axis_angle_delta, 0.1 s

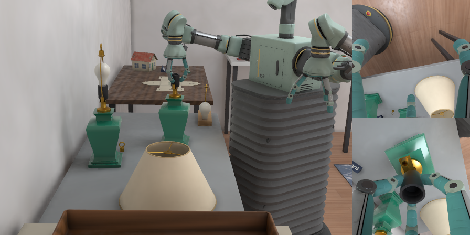R 468 -176 1012, 0 0 -100, -4 100 0, 30, tips 0 -22 145, 22 13 146, -18 12 145. L 289 438 1037, 0 0 -100, 22 97 0, 142, tips 0 82 147, 71 -41 147, -71 -41 147. Base. Camera 1379 1426 1421, -47 -83 -30, -87 50 1

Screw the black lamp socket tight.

right position: 0.0 0.1 0.0; rotation: 0.14 -0.05 -0.99 0.4; gripper: 1.5; thumb: 0.0 1.6 -0.8; index: -2.6 -1.1 -1.5; middle: 1.8 -1.4 -1.1
left position: 0.0 0.0 0.0
base: 0.0 0.0 0.0
